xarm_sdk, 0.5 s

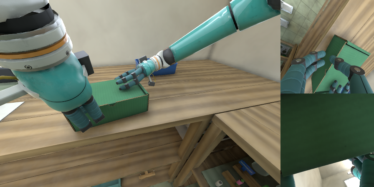R 528 -79 81, -6 95 -29, -97 1 23, 83, tips 0 -50 145, 12 49 147, -12 50 147. L 375 25 94, 38 0 -93, 84 42 34, 9, tips 0 14 146, 12 -12 147, -12 -13 146. Base. Head -21 34. Camera 190 -32 249, 77 -30 -56, -36 -93 0
right.set_servo_cartesian([528.3, -78.7, 81.4, 141.8, 68.0, -126.9])
right.set_gripper_position(557)
right.move_thumb(0.0, -50.5, 145.4)
right.move_index(11.5, 48.5, 146.9)
right.move_middle(-11.5, 49.9, 146.7)
left.set_servo_cartesian([375.2, 24.8, 94.1, 159.7, 8.8, 113.3])
left.set_gripper_position(60)
left.move_thumb(0.0, 13.6, 145.9)
left.move_index(11.5, -12.0, 146.7)
left.move_middle(-11.5, -12.8, 146.2)
base.move(0.0, 0.0, 0.0)
head.move(-21.2, 34.2)

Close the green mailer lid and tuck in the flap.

right.set_servo_cartesian([529.0, -83.1, 81.3, 131.8, 64.3, -140.9])
right.set_gripper_position(560)
right.move_thumb(0.0, -51.0, 145.4)
right.move_index(11.5, 48.9, 147.4)
right.move_middle(-11.5, 50.6, 146.6)
left.set_servo_cartesian([401.4, 45.5, 52.8, 152.3, 16.0, 118.4])
left.set_gripper_position(64)
left.move_thumb(0.0, 13.5, 145.9)
left.move_index(11.5, -12.3, 146.9)
base.move(0.0, 0.1, 0.0)
